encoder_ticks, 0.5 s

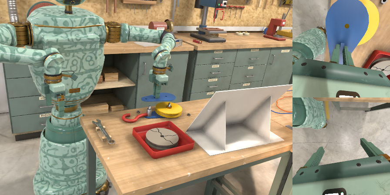R joints 104 44 -101 124 117 -98 10, 410 -166 109, 0 0 -100, 99 16 0, 110. L joints 94 72 -92 119 116 -101 164, 421 340 95, 0 -1 -100, 100 -8 0, 12. Torso joints 274. Base. Camera 1438 -412 622, -76 52 -40, 53 84 8
3232,2554,894,3454,3379,939,2158,110,3117,2872,996,3403,3364,904,3910,12,274,0,0,2048

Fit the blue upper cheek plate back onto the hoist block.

3232,2555,894,3454,3379,939,2158,110,3096,2804,1002,3304,3347,923,3877,0,274,0,0,2048
